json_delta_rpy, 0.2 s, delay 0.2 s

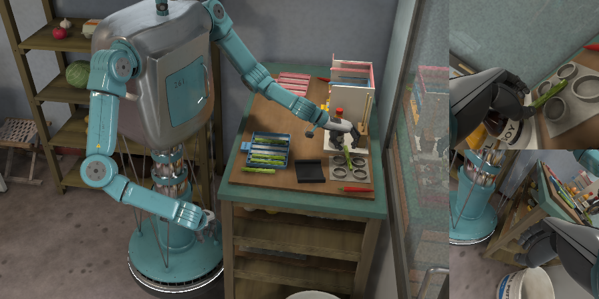R 351 -237 708, 0 0 -100, -10 100 0, 19, tips 15 30 124, 24 64 125, 6 64 126. L 607 294 848, 27 21 -94, -82 -46 -34, 29, tips 15 -24 124, 24 -69 125, 6 -69 125. Base. Camera 1021 -1059 1836, -46 66 -59, 83 56 -3

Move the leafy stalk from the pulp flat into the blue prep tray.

{"left": {"position": {"x": -1.2, "y": 0.3, "z": -7.2}, "grip": 0.30}}
